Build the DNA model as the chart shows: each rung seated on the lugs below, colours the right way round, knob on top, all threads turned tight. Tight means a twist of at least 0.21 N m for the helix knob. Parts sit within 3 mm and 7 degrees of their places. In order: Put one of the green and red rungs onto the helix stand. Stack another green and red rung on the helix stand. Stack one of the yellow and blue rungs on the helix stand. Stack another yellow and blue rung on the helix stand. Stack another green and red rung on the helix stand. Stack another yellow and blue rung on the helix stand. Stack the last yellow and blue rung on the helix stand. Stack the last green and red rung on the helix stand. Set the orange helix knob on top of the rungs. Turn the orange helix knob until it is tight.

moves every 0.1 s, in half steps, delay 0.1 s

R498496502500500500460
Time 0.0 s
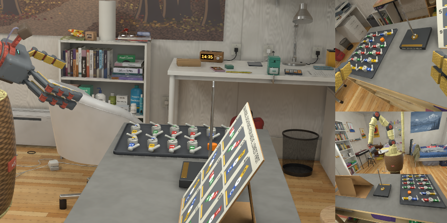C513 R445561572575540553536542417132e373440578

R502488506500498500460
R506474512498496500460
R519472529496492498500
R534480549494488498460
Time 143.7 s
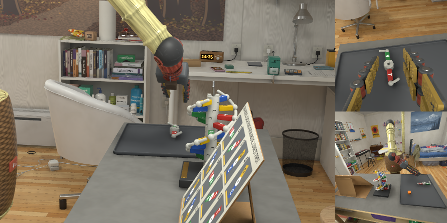C513 R510594693510558581599501488044e427484630

R496564556500492498500
R497550534
R498536514
R498516502
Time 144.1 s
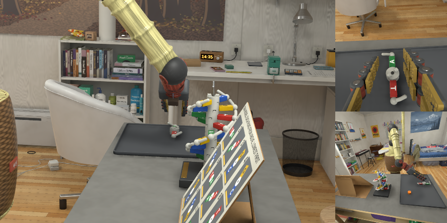C513 R510607705505558581600500493044e432493635

R498504498500500500500
hold
hold
hold
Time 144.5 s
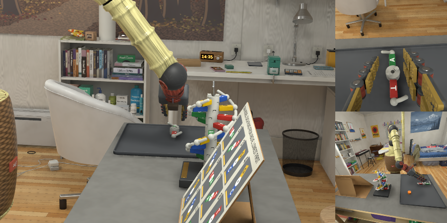C513 R510609705505558581600500493044e433494635

hold
R498494498
R498494496
hold
hold
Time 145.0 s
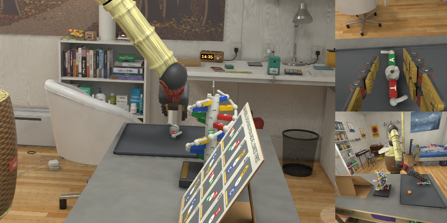C513 R510609704505558581600500493044e433494635

hold
R498514502
R500532504500498500500
R500542506
R500538506
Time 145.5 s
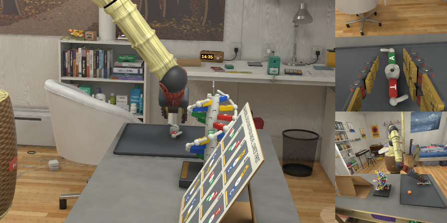C513 R510613705504558581600500494044e435499636

R496532506
R496522502
R496510500
hold
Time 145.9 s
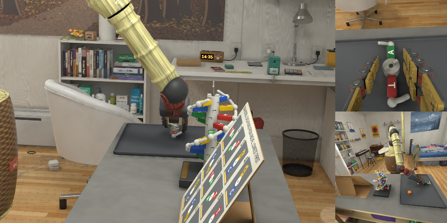C513 R510620707504558581600500494044e436503637

hold
R498494498500500498460
R498496498500500500460
R498496498500500500460
hold
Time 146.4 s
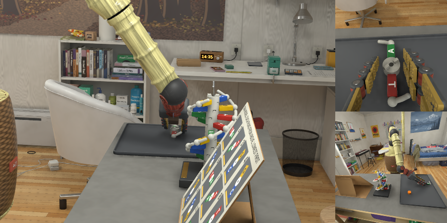C513 R510621707505558581600500494044e437503637

Re488530498
R498496498502500500460
Re488524500
Re490522500
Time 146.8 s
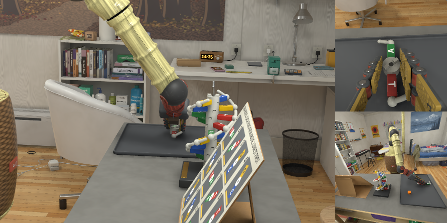C513 R510621707505557582600500494031e436505636

hold
hold
hold
hold
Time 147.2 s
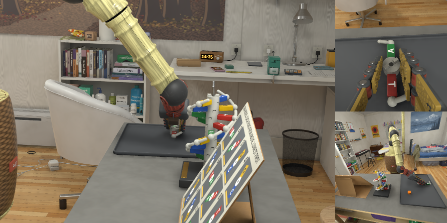C513 R510621707505557582600500494030e435505636

R498474500
R498450498
R504428492
R509418482
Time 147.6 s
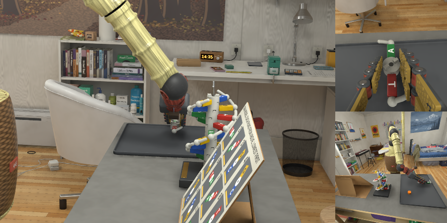C513 R510613706505557582600500494030e432499635

R525406463500500500500e497460480
R538402443e499466470
R547404426
R545412413
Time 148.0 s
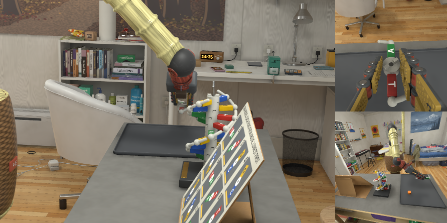C513 R518593695506558582600500494030e430489629

R543416405
R543418403
R541420401
R541422399
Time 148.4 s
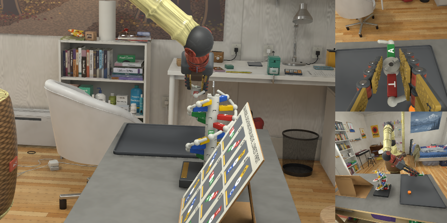C513 R527577675505558582600500494030e432484620

R540424395
R538428393
R536428393e522512451
R530432391500502500500e524514451
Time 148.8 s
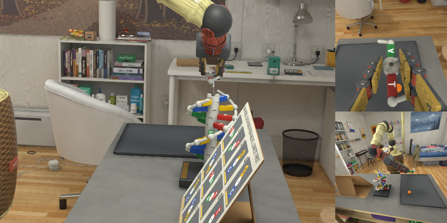C513 R535563656505558581600500494030e434482612

R524436387e522514447
R518438383e524516445
R508452378e522524443
R500462380
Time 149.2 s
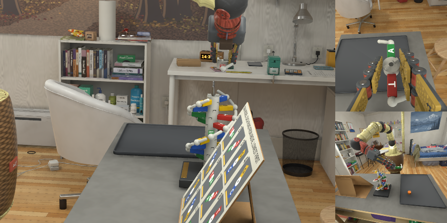C513 R540550628506558581600500493030e437483598

R492476392
R485488409
R482500437
R483506461
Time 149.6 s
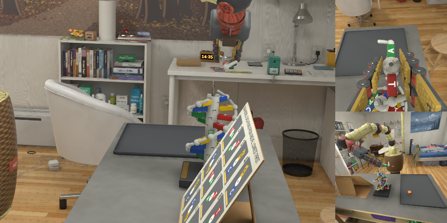C513 R538547608506558582600500493030e437484589

R490504486
hold
R498498504
hold
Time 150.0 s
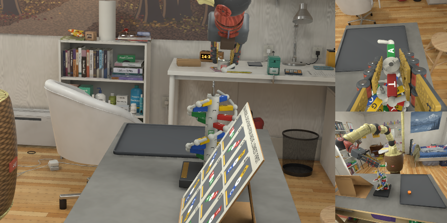C513 R537548606506558581600500493030e437485588

hold
hold
R496496504
R496496506
hold
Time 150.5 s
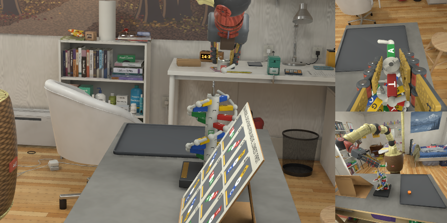C513 R537548606506558581600500493030e437485588

R496496502
hold
hold
R488500492
R479504481
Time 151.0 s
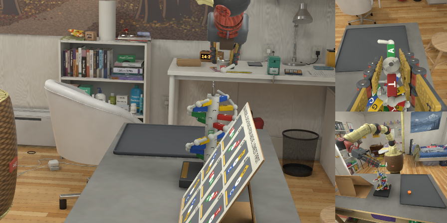C513 R536548606506558581600500493030e436484588

R473506475
R473508475
R479514481
R488516490
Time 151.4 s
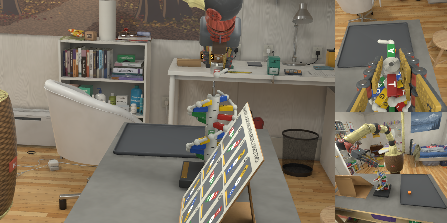C513 R531551600506558581600500493030e434483585

R494516498
R496514502
R496512504
R496512502
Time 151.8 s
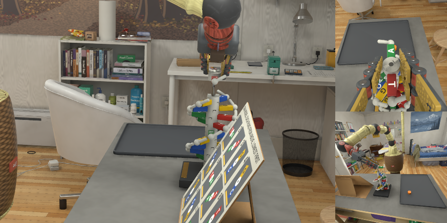C513 R531555600506558581600500493030e434485585

R496512502
R498510502
R498506504
hold
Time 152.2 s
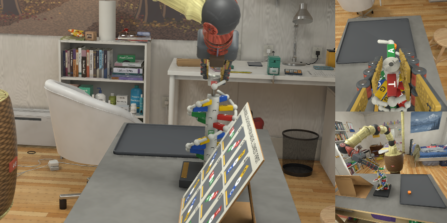C513 R531558600506558581600500493030e434486585

R496496502
hold
hold
R498498502
R498502502
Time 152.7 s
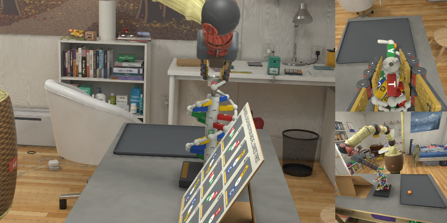C513 R531558600506558581600500493030e434486585

R496506502498502500500
R496510502
R496514502
R498520502
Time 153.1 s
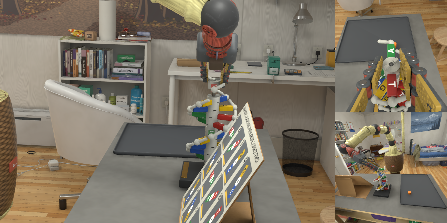C513 R530560600506558581600500492030e434486585

R498520502
R498516502500500500514
R496506502
Re510522500
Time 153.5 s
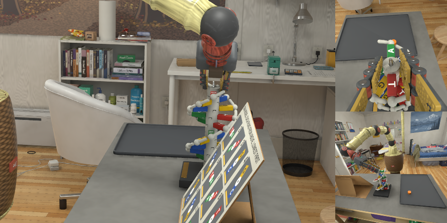C513 R531564600506558581600500492030e435488584

hold
hold
hold
hold
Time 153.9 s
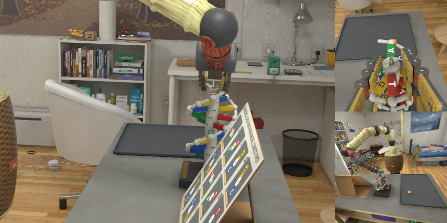C513 R530565600506558581600500492043e435489584

hold
hold
hold
R496482488
R495466472
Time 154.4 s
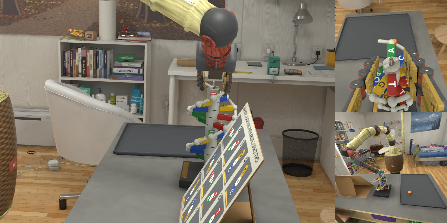C513 R530565600506558581600500492045e435489584

R493448456500498500500
R490440450498496500500
R483440463494484500500
R476446485488472500500
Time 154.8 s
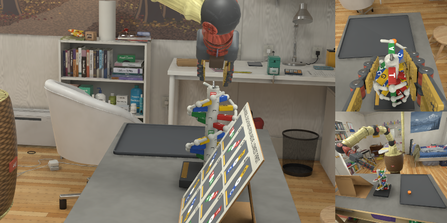C513 R529554590505559580600500494045e435486580

R472454509484462499500e532516513
R469462525482454497500e535518523
R473480541478448495500
R480496551478446493500
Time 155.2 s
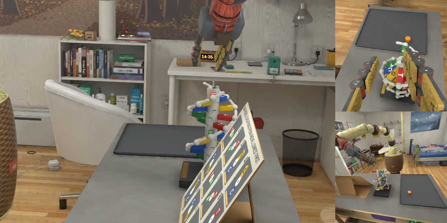C513 R524546591484569571597499523045e439486586

R486516564478444491500
R492528568478442489500
R498534572480444487500
R498540572482446485500e528508573
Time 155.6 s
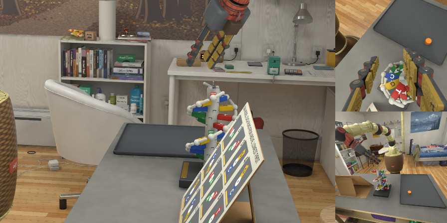C513 R522550604465580548580500560045e445488599

R500542572485448483500
R502542570485448481500
R504550570487450482500
R508546570491450480500
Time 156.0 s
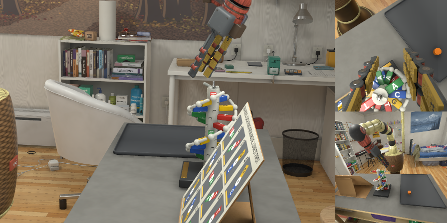C513 R523560619461589523552500586045e445486614

R508548568493450480500
R508550568495450478500
R512552568497452478500
R514552568499454478500
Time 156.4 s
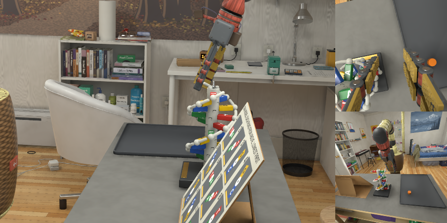C513 R525570633467594507522500598045e443486624

R516558567501454478500
R520560567501454480500
R524562567503456480500
R526566567505458480500
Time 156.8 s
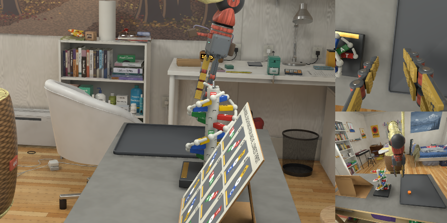C513 R530584650482598496483501599045e441490636

R526570563507460480500
R524572559509462482500
R520570549508468486500
R515564535506476490500
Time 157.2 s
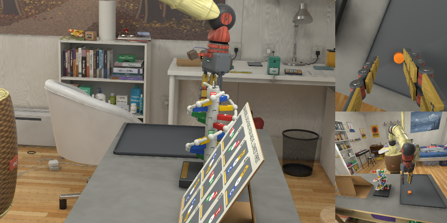C513 R536600663496600497455500589045e442497642

R507550520504486492500
R504534510504494494500
R500514502
hold
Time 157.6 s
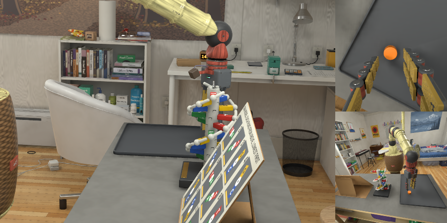C513 R538610668500600499447501585045e443501644

hold
Re508528502
hold
R496506496
